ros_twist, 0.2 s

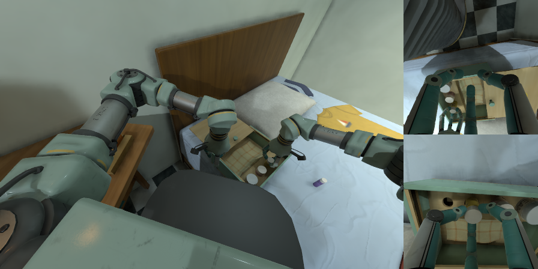R 521 -231 599, -4 -2 -100, -48 88 0, 26, tips 0 -17 146, 21 12 146, -18 13 145. L 387 42 719, 0 0 -100, 27 96 0, 30, tips 0 23 147, 20 -12 147, -20 -11 147. Base. Camera 100 20 1208, 62 17 -77, 26 -96 0

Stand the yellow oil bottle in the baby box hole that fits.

right_twist: {linear: {x: -0.002, y: -0.005, z: -0.025}, angular: {x: 0.00, y: 0.00, z: 0.00}}
right_gripper: {position: 0.012}
right_thumb: {thumb_x: 0.000, thumb_y: 0.000, thumb_z: 0.000}
right_index: {index_x: 0.000, index_y: 0.000, index_z: 0.000}
right_middle: {middle_x: 0.000, middle_y: 0.000, middle_z: 0.000}
left_twist: {linear: {x: 0.000, y: 0.000, z: 0.000}, angular: {x: 0.00, y: 0.00, z: 0.00}}
left_gripper: {position: 0.031}
left_thumb: {thumb_x: 0.000, thumb_y: 0.000, thumb_z: 0.000}
left_index: {index_x: 0.000, index_y: 0.000, index_z: 0.000}
left_middle: {middle_x: 0.000, middle_y: 0.000, middle_z: 0.000}
cmd_vel: {linear: {x: 0.000, y: 0.000}, angular: {z: 0.00}}
